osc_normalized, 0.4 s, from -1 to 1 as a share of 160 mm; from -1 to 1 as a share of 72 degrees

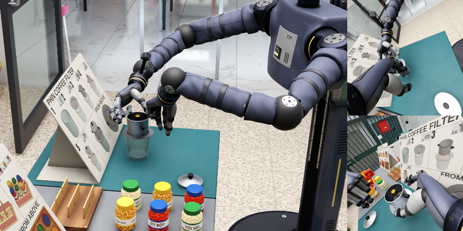R 644 6 132, -10 87 -48, 99 11 0, 85, tips 15 -3 124, 24 96 126, 6 96 126, -10 40 65, -21 39 58. L 582 148 147, 0 2 -100, -4 100 2, 25, tips 15 -27 124, 24 -67 125, 6 -67 125, -10 -40 66, -22 -39 59. Base. Camera 1066 1636 929, -29 -86 -43, -95 31 2

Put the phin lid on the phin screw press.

[0.034, -0.290, 0.279, 0.000, 0.000, 0.000, -0.77, 0.000, 0.000, 0.000, 0.000, 0.000, 0.000, 0.000, 0.000, 0.000, 0.000, 0.000, 0.000, 0.000, 0.000, 0.000, -0.162, 0.292, -0.248, -0.005, -0.005, 0.080, 0.47, 0.000, 0.000, 0.000, 0.000, 0.000, 0.000, 0.000, 0.000, 0.000, 0.000, 0.000, 0.000, 0.000, 0.000, 0.000, 0.000, 0.000, 0.000]
